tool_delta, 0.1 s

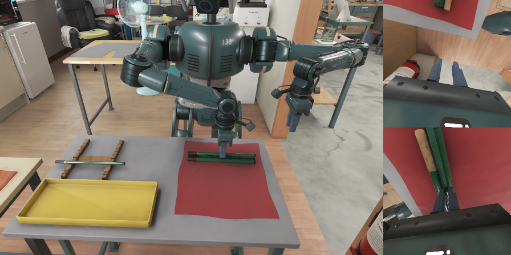R 115 558 686, 1 100 1, -6 1 -100, 9. L 356 460 720, 0 100 1, 7 -1 100, 26. Base. Camera 595, 0 55 84, 100 0 0

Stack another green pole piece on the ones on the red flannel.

R500500508500500500497 L500500500 B500500500
